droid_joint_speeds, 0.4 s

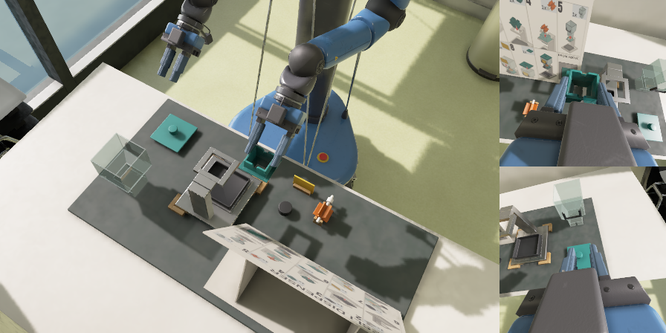R joints 7 -30 124 -1 -39 1, 428 -260 932, 81 -11 -58, -13 -99 0, 28. L joints -20 -1 108 -13 -56 15, 582 74 975, 80 -10 -60, -13 -99 -1, 55. Torso joints 747. Base. Camera 1066 262 1806, -46 -21 -86, -41 91 0

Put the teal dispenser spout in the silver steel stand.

[0.00, 0.00, 0.00, -0.01, 0.00, 0.01, 0.71, -0.44, 0.31, -0.28, -0.38, -0.16, 0.46, 0.52, 0.000, 0.000, 0.000, 0.000]
